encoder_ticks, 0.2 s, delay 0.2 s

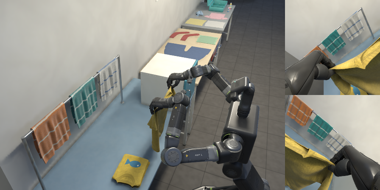R joints 107 42 -67 115 -117 92 -118, 481 -130 503, 34 3 -94, 93 9 35, 0, tips 15 40 125, 21 51 126, 4 48 126, -13 47 122, -28 49 109. L joints 92 36 -47 115 54 -105 53, 481 145 503, 34 -3 -94, -94 8 -34, 0, tips 12 -45 123, 22 -50 126, 4 -54 127, -13 -47 122, -28 -49 109. Torso joints 337. Base. Camera 63 1224 1439, 34 -74 -58, -91 -41 -2
3268,2523,1285,3351,712,3094,708,0,15,40,125,21,51,126,4,48,126,-13,47,122,-28,49,109,3093,2458,1517,3356,2657,857,2655,0,12,-45,123,22,-50,126,4,-54,127,-13,-47,122,-28,-49,109,337,0,0,2048

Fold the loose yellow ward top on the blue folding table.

3258,2542,1287,3347,714,3078,694,0,22,84,97,18,23,112,5,35,118,-13,47,122,-28,50,109,3099,2435,1502,3340,2646,855,2658,0,21,-86,96,18,-23,111,5,-36,118,-13,-48,122,-27,-50,109,337,-20,35,2048
